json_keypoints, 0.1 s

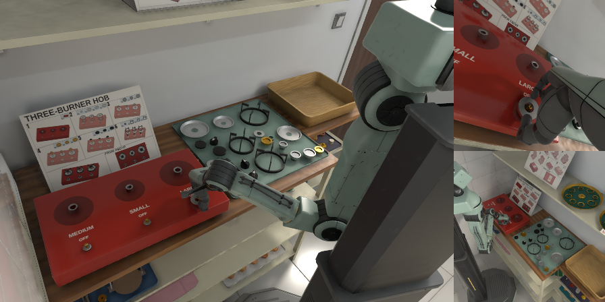R 302 331 83, 0 -1 -100, 99 14 0, 25, tips 22 26 129, 22 85 131, 8 54 75, -14 52 68. Base. Camera -385 467 909, 72 -23 -65, -22 -97 9
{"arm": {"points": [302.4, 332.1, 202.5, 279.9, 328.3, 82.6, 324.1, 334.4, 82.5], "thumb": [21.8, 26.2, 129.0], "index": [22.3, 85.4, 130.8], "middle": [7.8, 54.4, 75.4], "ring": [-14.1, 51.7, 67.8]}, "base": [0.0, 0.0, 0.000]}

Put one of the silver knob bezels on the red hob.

{"arm": {"points": [302.3, 331.8, 196.4, 287.6, 329.5, 76.5, 316.4, 333.5, 76.4], "thumb": [21.6, 32.1, 127.0], "index": [23.3, 78.3, 128.6], "middle": [7.8, 54.5, 75.3], "ring": [-14.1, 51.8, 67.8]}}
